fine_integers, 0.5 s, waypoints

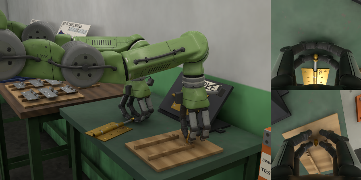R 617 -277 32, 6 -3 -100, -35 -94 0, 17, tips 18 -16 147, 18 17 146, -18 16 146, -18 -16 147. L 581 -20 0, 0 1 -100, 29 -96 -1, 0, tips 18 9 131, 18 -6 131, -18 -13 131, -18 14 130. Base. Camera 25 -913 415, 50 82 -28, 85 -53 0
61722,-27690,3197,30745,-5510,1009,1687,1838,-1634,14694,1842,1653,14640,-1842,1644,14644,-1842,-1640,14658,58095,-2033,-40,-31018,-4615,9,0,1842,853,13051,1842,-629,13077,-1842,-1320,13082,-1842,1389,13038,0,0,0

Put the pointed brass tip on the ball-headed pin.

61722,-27690,3197,30736,-5416,1084,251,1838,-703,14698,1842,995,14647,-1842,984,14649,-1842,-933,14665,57544,-2163,-40,-31012,-4671,19,0,1842,578,12933,1842,-118,12863,-1842,-780,12858,-1842,954,12923,-21,3,-2
